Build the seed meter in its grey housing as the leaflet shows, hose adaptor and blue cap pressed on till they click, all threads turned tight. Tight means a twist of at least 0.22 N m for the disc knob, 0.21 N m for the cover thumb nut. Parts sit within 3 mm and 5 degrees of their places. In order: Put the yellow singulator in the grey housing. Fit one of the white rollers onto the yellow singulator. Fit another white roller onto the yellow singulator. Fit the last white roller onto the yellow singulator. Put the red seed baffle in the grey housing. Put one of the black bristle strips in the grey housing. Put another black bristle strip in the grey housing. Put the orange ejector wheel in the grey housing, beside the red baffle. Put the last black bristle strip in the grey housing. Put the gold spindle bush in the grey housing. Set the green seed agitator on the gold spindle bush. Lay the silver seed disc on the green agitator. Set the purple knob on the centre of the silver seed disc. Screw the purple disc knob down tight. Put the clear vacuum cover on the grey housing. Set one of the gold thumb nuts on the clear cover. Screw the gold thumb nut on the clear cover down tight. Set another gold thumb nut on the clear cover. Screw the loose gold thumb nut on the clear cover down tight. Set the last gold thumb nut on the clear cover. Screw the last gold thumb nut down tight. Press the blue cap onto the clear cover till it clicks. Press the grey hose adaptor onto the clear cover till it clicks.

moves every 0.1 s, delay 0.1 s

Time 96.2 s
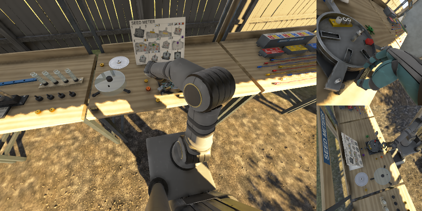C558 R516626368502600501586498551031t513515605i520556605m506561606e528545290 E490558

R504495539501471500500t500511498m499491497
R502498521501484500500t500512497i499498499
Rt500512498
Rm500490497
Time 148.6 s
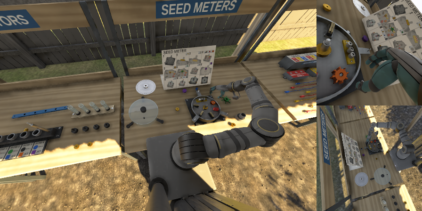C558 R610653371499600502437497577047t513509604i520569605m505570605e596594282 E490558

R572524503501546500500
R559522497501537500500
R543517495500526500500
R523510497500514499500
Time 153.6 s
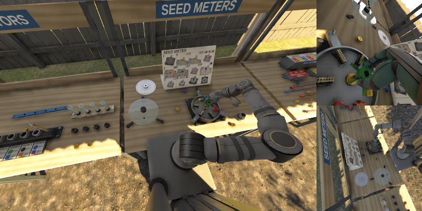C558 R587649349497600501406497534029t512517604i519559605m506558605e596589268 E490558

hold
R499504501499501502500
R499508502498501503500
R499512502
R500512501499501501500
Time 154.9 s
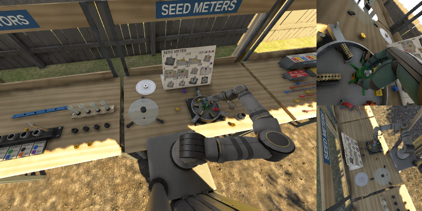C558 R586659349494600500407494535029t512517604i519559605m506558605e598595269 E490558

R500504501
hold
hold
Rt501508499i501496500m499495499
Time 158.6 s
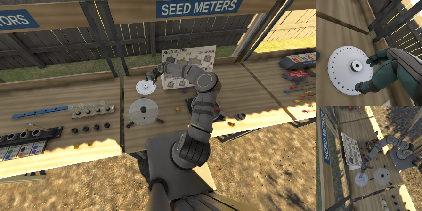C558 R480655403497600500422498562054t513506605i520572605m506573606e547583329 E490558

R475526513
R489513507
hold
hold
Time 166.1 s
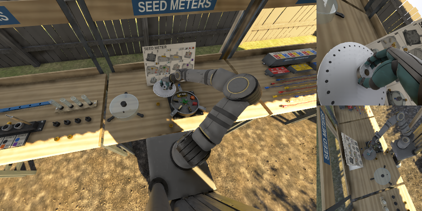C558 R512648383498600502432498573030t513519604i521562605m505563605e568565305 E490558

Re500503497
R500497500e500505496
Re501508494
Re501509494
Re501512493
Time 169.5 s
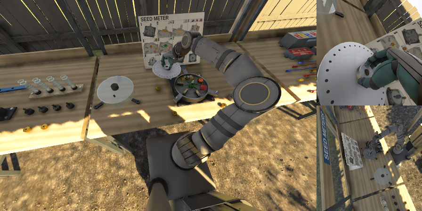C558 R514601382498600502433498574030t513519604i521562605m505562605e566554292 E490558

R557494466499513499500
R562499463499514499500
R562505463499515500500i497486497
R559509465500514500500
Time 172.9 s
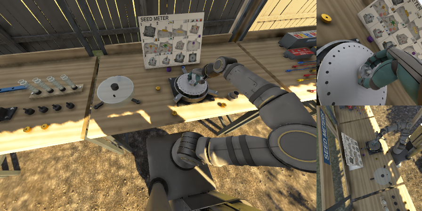C558 R550611361499600502457497590032t512518605i521562605m506563606e574556260 E490558

Rt500503500i500499500m500498500
Rt500499500i500501500m500501500
Rt500499500i500501500m500502500
Rt500499500i500502500m500502500
Rt500498500i500503500m500503500
Rt500492500i500507500m500506500
Rt501491500i499505500m500504500
Rt501492500i499502500m500501500
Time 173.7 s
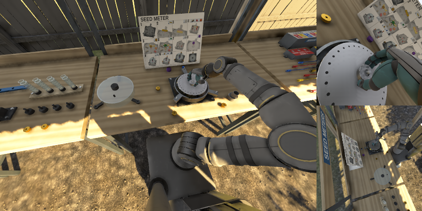C558 R550611361499600502457498590044t512512605i521568605m506569606e574556260 E490558

R500501500t501494500
R500498500
R500491500
R500485501t500493499i500505500m500505500
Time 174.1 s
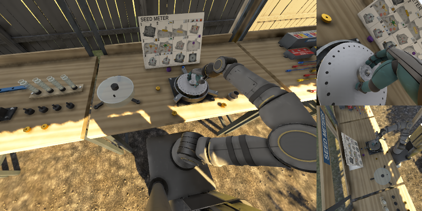C558 R550611361499600502457498590048t513507605i520568605m506568606e574556260 E490558

R500482501t500492500i500510500m500511500
R500485501t500492500i500512500m500512500
Ri500508500
hold
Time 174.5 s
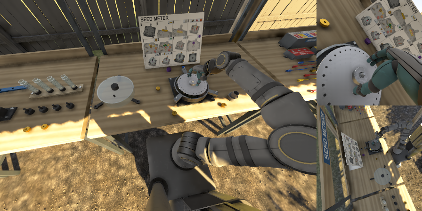C558 R551605361499600502457498590069t513498604i520580606m506580606e574556260 E490558

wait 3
Rt500499500i499502500m499492499
Rt500496500i496505500m498475490
Rt500493499i494507499m499460472
Rt500493499i494506498m501466461
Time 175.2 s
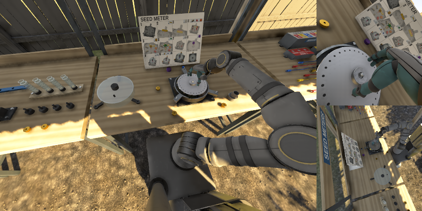C558 R550605361499600502457498590066t513495604i518585605m504563600e574556260 E490558

Rm501482471
Rm501495486
Rm500498494
Rm500499496
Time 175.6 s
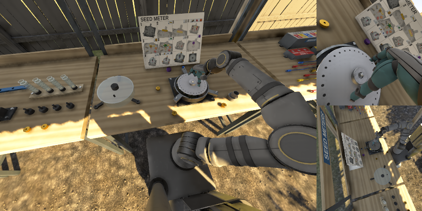C558 R550605361499600502457498590060t513490603i513588604m505537567e574556260 E490558

R498498503t500504501i500495501
R494495508500499500500t500510501i500490501
R487493519500497500500t500514501i500488501
R477492533500494500500t500513500i500491499
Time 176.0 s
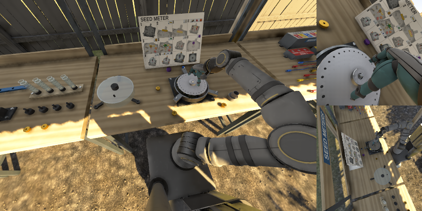C558 R550605362499600502457497590053t513494604i513582606m505536563e573555261 E490558

R469495546500492500500t500511500i500492499
R463500554500491500500t500506500i500496500m500500499
R460509558501491500500t500502500i500499500e493508567
R459518560501491500500t500504500i500496500
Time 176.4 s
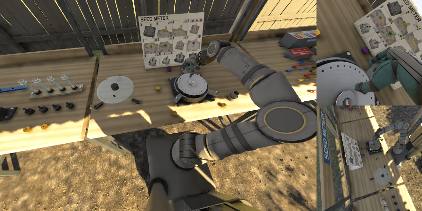C558 R541603375499600502450498586033t513508605i513571605m505536563e572554276 E490558

R459526560501491500500t501514499i501485499m500500498
R460530558501491500500t500501500i500498500m500501500
R464529551501492500500m500500501
R472523538501494500500m500500501
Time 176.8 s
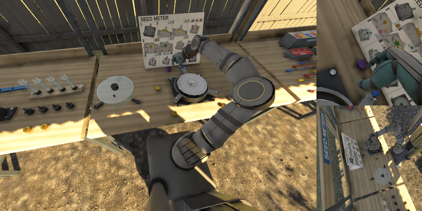C558 R527610395498600501440498580021t513516604i513562605m505536561e568561300 E490558

R482515525501496500500
Rt500499500
R497503505
R500500501
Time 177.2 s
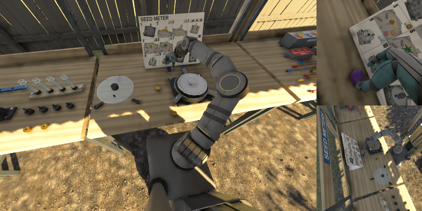C558 R519616405498600502436498576030t513510605i513568605m505536562e564568312 E490558

R500500500500500500500
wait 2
R502506500
R503513500
R503519500
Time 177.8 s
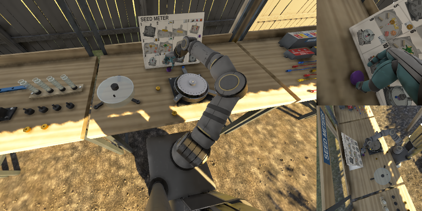C558 R519617406498600502435497576030t513510605i513568605m505536562e564568312 E490558

R501519500t500501500
R500515500t500505500i500495500
R500510500t500502500i500498500
Rt500505500i500495500
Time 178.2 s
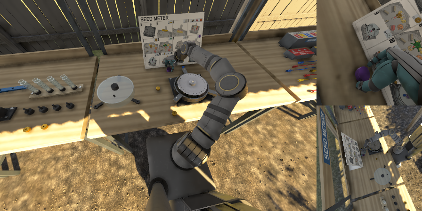C558 R520623406498600502435497576028t513511605i513567605m505536562e565569313 E490558

Rt500499500i500501500
R500500500t500499500
Rt500504500i500495500
R500500500i500495500
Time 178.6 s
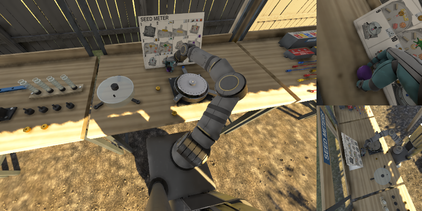C558 R520624406498600502435497576025t513513605i513565605m505536562e565570313 E490558

Rt500505500i500495500
Rt500505500i500495500
Ri500495500
Rt500503499i500496499
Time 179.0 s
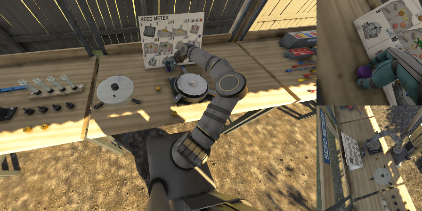C558 R520624406498600502435497576018t513518605i513561606m505536562e565570313 E490558

Rt500508498i501492498m500500498
Rt501513497i502487497m500500497
Rt501513497
Rt501514497i502486497m500500497
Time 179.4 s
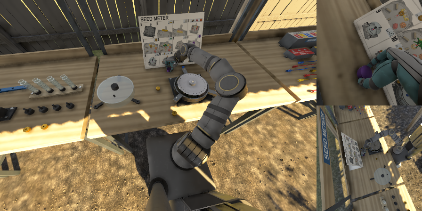C558 R520624406498600502435497576016t513519604i513559605m505536560e565570313 E490558

Rm500500497
hold
Ri501487496m500500497
hold
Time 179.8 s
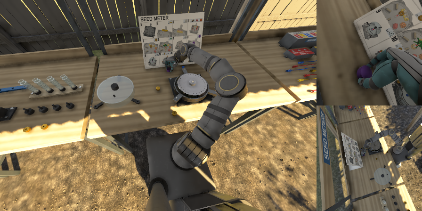C558 R520624406498600502435497576016t513519604i514559606m505536557e565570313 E490558

R502497497500498500500
R506492491500494500500m500500498
R515483479500486500500
R525471465500477500500e528504480
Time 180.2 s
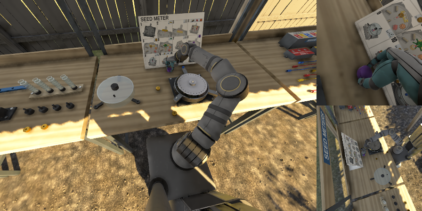C558 R521623404498600502433497574016t513519604i513558605m505536554e566570312 E490558

R533461454499468500500m500501499
R538454446499463500500
R540454443499461500500
R541460441499460500500
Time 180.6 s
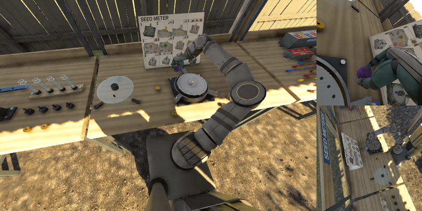C558 R531610388498600501411498545017t513519604i513558605m505537553e575571304 E490558

R541471442499460500500
R539485444499461500500e518511484
R534497453499467500500
R525506465499475500500
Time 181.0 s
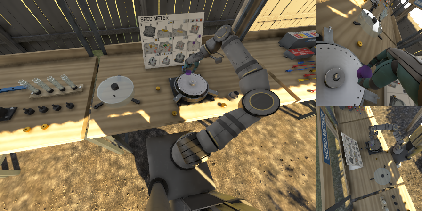C558 R545601369497600501400497500017t513519604i513558605m505537553e582572297 E490558

R515508478499485500500
R507506489499492500500
hold
hold
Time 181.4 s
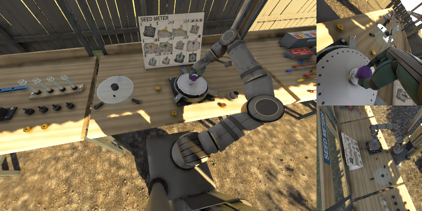C558 R550603361497600500402497482017t513519604i513558605m505537553e586576294 E490558

hold
R499504500
R499507500500500501500
R500509500
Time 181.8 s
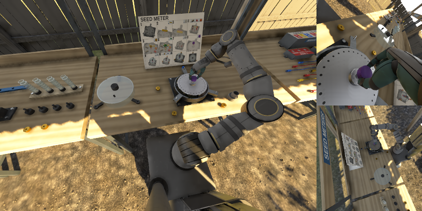C558 R550604361497600500402497482017t513519604i513558605m505537553e586576294 E490558

R500507500
R500505500
R500504500
R500503500
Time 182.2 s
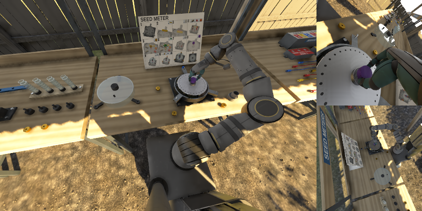C558 R550607361496600500402496482017t513519604i513558605m505537553e587577293 E490558

R500503501500503500500
R500501501500519500500
R500501500500538500500
R500501500500553500500
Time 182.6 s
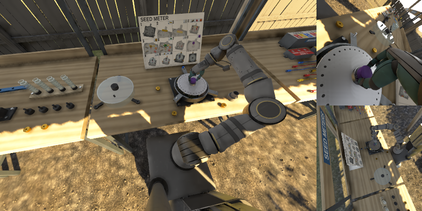C558 R550607361496600500400497493017t513519604i514558605m505537553e587576292 E490558

R500501500500555500500
R500501501500540500500t503514497
hold
hold
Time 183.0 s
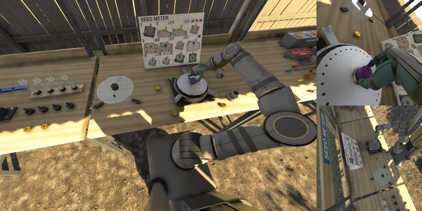C558 R551607361498600502413497549017t513519604i514558605m505537553e586567273 E490558

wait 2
Rt501507499i500494499
Rt499500500i500499500
Rt500499500i500501500
Rt500498500i500501500
Rt500498500i500502500
Rt500497500i500503500
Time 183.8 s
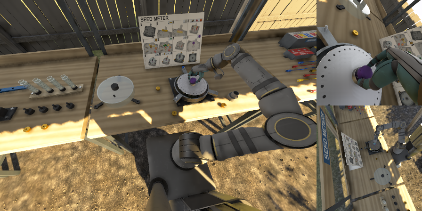C558 R551607361498600502413497550020t513516604i513561605m505537553e586567273 E490558

Rt500496500i500505500m500499503
Rm500500505
Rm500500505
Rm500500505
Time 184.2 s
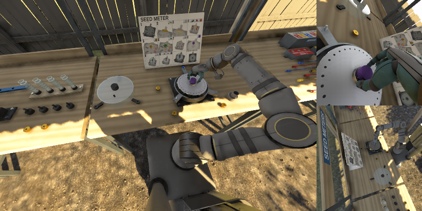C558 R551607361498600502413497549026t513513604i513565605m505537557e586567273 E490558

R499499496t500495500i499505500m500500504
R498498488499500500500t500494500i499506500m500500504e501501489
R499497481t500495500e501501483
R502498480e501502482
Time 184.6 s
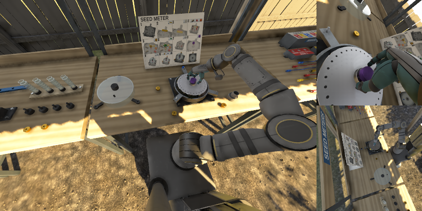C558 R550607358498600501413497550033t512508604i512571605m505537562e586567270 E490558

R509499489e502503489
R516500504499500500500
R521500518
R524501525
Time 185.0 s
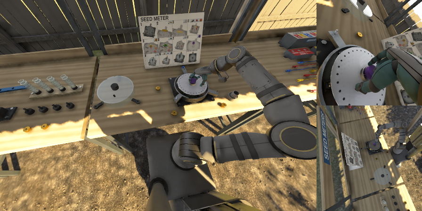C558 R553606356497600501413497549035t512507604i513573605m505537562e586568267 E490558

R527501521
R528501508i498489501
R517500493i500489501
R500500482
